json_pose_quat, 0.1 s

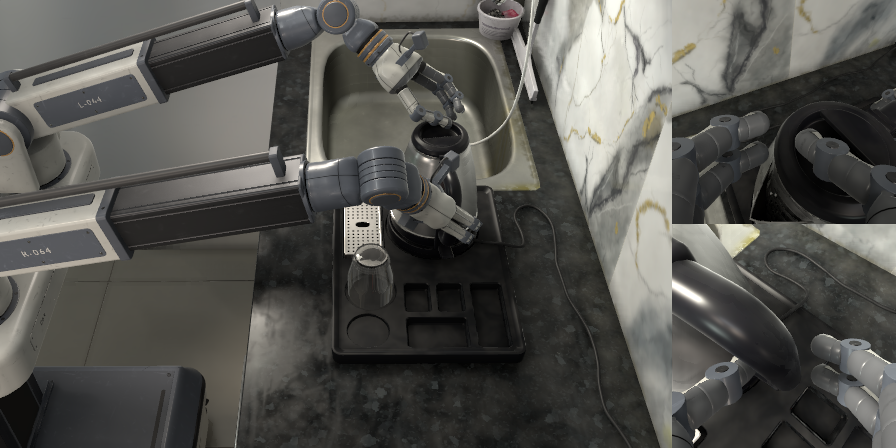R 825 -85 149, 50 45 -74, 67 -74 0, 36, tips 0 -27 146, 12 26 147, -12 26 147. L 825 72 236, 74 -42 -53, -49 -87 0, 17, tips 0 16 144, 12 -18 145, -12 -18 145. Camera 657 -992 1008, -1 72 -69, 100 1 -2
{"right": {"position": [0.825, -0.085, 0.149], "rotation": [0.127, -0.871, -0.338, -0.334], "gripper": 0.036, "thumb": [0.000, -0.027, 0.146], "index": [0.012, 0.026, 0.147], "middle": [-0.012, 0.026, 0.147]}, "left": {"position": [0.825, 0.072, 0.236], "rotation": [0.123, 0.847, -0.222, 0.467], "gripper": 0.017, "thumb": [0.000, 0.016, 0.144], "index": [0.012, -0.018, 0.145], "middle": [-0.012, -0.018, 0.145]}}

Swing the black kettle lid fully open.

{"right": {"gripper": 0.027, "thumb": [0.000, -0.023, 0.146], "index": [0.012, 0.021, 0.147], "middle": [-0.012, 0.021, 0.147]}, "left": {"gripper": 0.025, "thumb": [0.000, 0.021, 0.145], "index": [0.012, -0.021, 0.146], "middle": [-0.012, -0.021, 0.146]}}
